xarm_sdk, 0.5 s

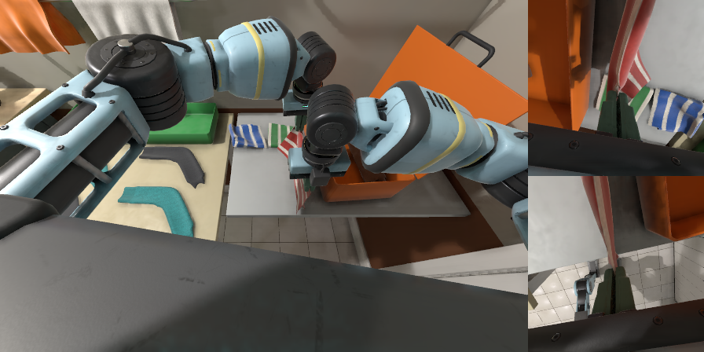R 411 -66 926, 1 -6 -100, 18 -98 7, 2. L 616 -30 931, 16 -3 -99, -18 98 -6, 2. Base. Head 9 57. Camera 178 11 1308, 53 9 -84, 16 -99 0
right.set_servo_cartesian([410.5, -66.1, 925.9, 176.3, -0.2, 10.5])
right.set_gripper_position(18)
left.set_servo_cartesian([616.4, -30.2, 930.9, -176.5, 8.7, -169.1])
left.set_gripper_position(18)
base.move(0.0, 0.0, 0.0)
head.move(9.2, 57.2)

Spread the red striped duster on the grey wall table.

right.set_servo_cartesian([412.1, -77.1, 921.2, 173.6, -0.1, 10.6])
right.set_gripper_position(0)
left.set_servo_cartesian([618.6, -40.7, 925.4, -174.1, 8.6, -168.7])
left.set_gripper_position(0)
head.move(9.1, 57.2)
